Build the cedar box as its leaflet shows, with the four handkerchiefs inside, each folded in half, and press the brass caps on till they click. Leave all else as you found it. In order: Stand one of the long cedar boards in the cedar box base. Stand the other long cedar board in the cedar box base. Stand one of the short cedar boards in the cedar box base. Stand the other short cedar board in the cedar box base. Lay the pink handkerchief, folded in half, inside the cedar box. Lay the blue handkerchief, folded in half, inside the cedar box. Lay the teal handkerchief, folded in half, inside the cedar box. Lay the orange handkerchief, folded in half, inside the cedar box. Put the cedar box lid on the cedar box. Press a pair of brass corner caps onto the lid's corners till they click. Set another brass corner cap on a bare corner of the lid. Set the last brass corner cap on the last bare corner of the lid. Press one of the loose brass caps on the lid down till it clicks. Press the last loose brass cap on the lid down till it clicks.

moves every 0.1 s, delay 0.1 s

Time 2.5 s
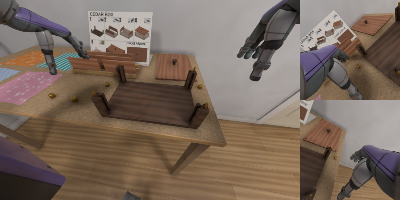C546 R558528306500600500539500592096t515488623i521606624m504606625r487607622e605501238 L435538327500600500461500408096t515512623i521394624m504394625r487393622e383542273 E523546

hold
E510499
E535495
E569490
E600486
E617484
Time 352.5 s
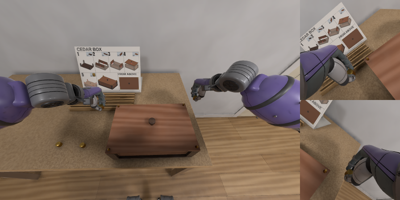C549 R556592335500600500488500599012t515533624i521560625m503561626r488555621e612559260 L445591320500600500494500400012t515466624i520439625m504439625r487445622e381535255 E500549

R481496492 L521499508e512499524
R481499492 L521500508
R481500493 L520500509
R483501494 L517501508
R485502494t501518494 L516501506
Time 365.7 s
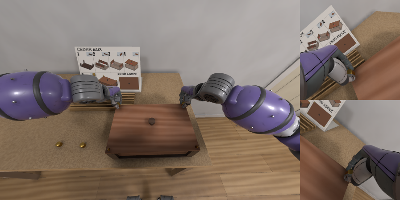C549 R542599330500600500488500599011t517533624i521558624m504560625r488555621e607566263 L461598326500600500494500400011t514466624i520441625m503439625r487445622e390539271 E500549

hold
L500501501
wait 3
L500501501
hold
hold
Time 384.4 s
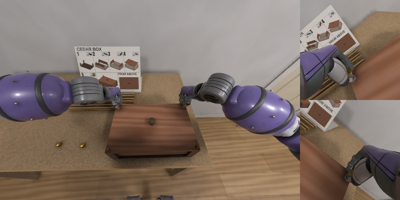C549 R542599329500600500488500599010t515534623i522556624m503561625r488555621e606566263 L461599326500600501494501400011t516468623i521443624m503441624r487445622e390539271 E500549

L500501500
L500501500
L500501500
Rt502526489i498488496m502487494
hold
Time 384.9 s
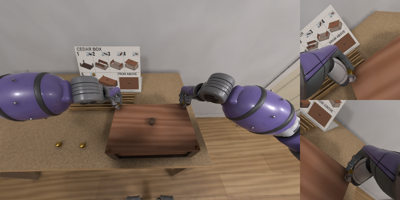C549 R542599329500600500488500599010t515534623i521556624m503561625r488555621e607566263 L461599326500600500494500400011t516467623i521442625m503440625r487445622e390539270 E500549

hold
L500500500
hold
Lt502476491i499514495m502508497
L500500500t501482494i499510496m502507497
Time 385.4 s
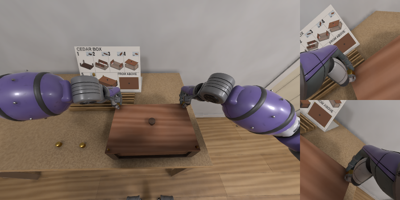C549 R542599329500600500488500599010t515534624i520556624m504561625r488555621e607566263 L461599326500600500494500400011t516467623i521442625m503440625r487445622e390539270 E500549

Li499511496m501507497
hold
Rt503526489
L500500500
L500499500
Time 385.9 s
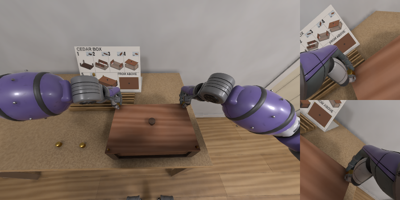C549 R542599329500600500488500599010t515534624i520556624m504561625r488555621e607566263 L460599326500600500494500400012t516468624i522442625m503440625r487445622e390539270 E500549

hold
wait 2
L500499500
hold
L500499500
hold
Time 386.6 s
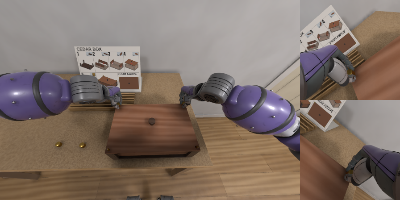C549 R542599329500600500488500599010t516534624i520556624m504561625r488555621e607566263 L460598326500600500494500400012t516468624i522442625m503440625r487445622e390539270 E500549

hold
L500498500
L500497500
L500495500
Rt504526489 L500494500
L500495500
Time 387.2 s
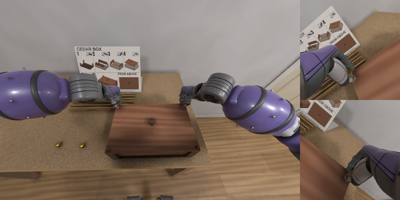C549 R542599329500600500488500599010t516534624i520556624m504561625r488555621e607566263 L460596326500600500495500400011t516468624i522442625m503440625r487445622e390538270 E500549

L501497500
Rt503528488i499486494m500485493r500498500 L501500500
L501504500
L500507500
L500506500
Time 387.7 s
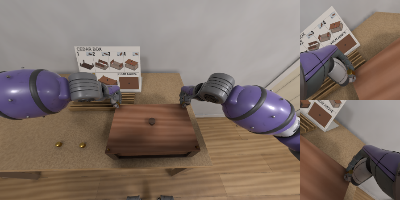C549 R541599329500600500488500599009t517535624i520556624m503560625r488553621e607566263 L460597326501600500494500400011t516468624i522442625m503440625r487445622e390539270 E500549

L500505500
L500504500
hold
hold
Rt501527489m502485493 Lt503480493m501508496
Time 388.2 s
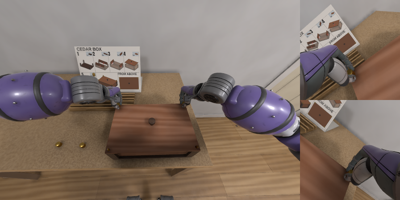C549 R541599329500600500488500599008t517535624i520556624m503560625r488553621e607566263 L460599326500600500494500400012t516468624i522442625m503440625r487445622e390539270 E500549

Lt502482494
Rt500520492i500489496m502489495 Lt501486496i499508497m501506498
Rt500507498i500496499m501496499 Lt500495499i500503499m500502500
Rt500499500i500501500m500501500r500501500 Lt499500500i500499500m500499500r500499500
Rt500499500r500502500 Lt499501500i500499500m500498500r500498500
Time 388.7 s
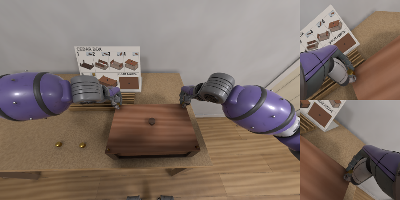C549 R542599329500600500488500599011t518533624i520557625m503561626r488553621e607566263 L460599326500600500495500400014t516469624i522441625m503440625r487445622e390540270 E500549

Rt500499499i499501499m500502499r500503500 Lt500501500i500498500m500498500r500497500
Rt500498500i499502500m500502500r500503500 Lt500502499i500498500m500497500r500497500
Rt499495500i500506500m500505500r500507500 Lt500505500i500493500m500494500r500493500
Rt498492500i501509500m500506500r500509500 Lt499505500i499492500r500489500
Rt498495500i502509500m501504500r500509500 Lt499503500i499494500m501496500
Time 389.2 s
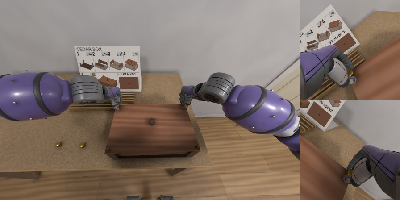C549 R542599329500600500488500599026t517526624i520566625m503568625r488563621e607566263 L460599326500600500495500400027t515475624i521433625m503433625r487434622e390540270 E500549

Ri501504500r500508501
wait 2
Lt500500501
hold
Rt499500500
hold
R500496500 L500497500
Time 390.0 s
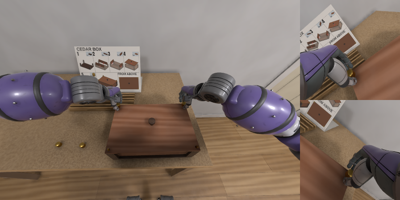C549 R542599329500600500488500599029t515525624i521569625m504568625r488569622e607566263 L460599326500600500495500400028t515475625i521432625m504432625r487431622e390539270 E500549

R500492500i500500501 L500493500
R500487500 L500489500
R502485500e503490503 L500488499
R506484499500499500500 L499489499503502500500
R510486498500498500500 L499492499506505499500
